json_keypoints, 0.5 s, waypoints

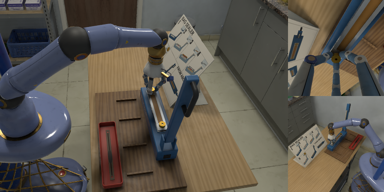R 526 290 107, -1 0 -100, -91 -42 1, 21, tips 0 -18 147, 17 9 147, -15 10 147. Base. Camera 619 -519 818, -11 72 -68, 97 21 7
{"arm": {"points": [526.9, 290.6, 227.1, 544.6, 299.0, 106.9, 507.6, 281.8, 107.2], "thumb": [0.0, -18.3, 147.1], "index": [16.8, 8.7, 147.0], "middle": [-15.2, 9.8, 146.8]}, "base": [0.0, 0.0, 0.000]}

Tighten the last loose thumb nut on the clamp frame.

{"arm": {"points": [527.2, 290.6, 226.8, 535.9, 283.2, 106.7, 516.0, 297.8, 106.9], "thumb": [0.0, -2.3, 138.1], "index": [-5.2, -2.3, 134.0], "middle": [3.8, -3.2, 133.8]}, "base": [0.1, 0.0, 0.000]}
